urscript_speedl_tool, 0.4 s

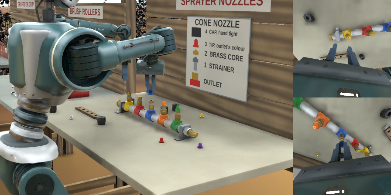R 18 347 1756, 2 98 18, -99 0 12, 11. L -99 328 1949, 1 100 0, 14 0 -99, 33. Base. Camera 499, 0 21 98, 100 0 0

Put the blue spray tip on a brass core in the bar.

speedl(in_tool([0.002, 0.001, 0.023, 0.00, 0.00, 0.00]), a=5) # right
rq_move(255) # right
speedl(in_tool([0.000, 0.000, 0.000, 0.00, 0.00, 0.00]), a=5) # left
rq_move(179) # left
set_base([0.000, 0.000, 0.000])
